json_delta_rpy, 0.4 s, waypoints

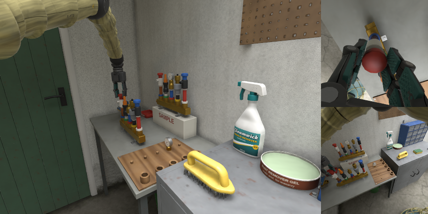R 969 7 237, 0 0 -100, 12 -99 0, 38. Camera 16 -543 449, 92 27 -28, 27 -96 -4

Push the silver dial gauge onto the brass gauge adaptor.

{"arm": {"position": {"x": -0.6, "y": 0.1, "z": 7.8}, "rotation": {"roll": -0.3, "pitch": 0.0, "yaw": 0.0}, "grip": 0.42}}
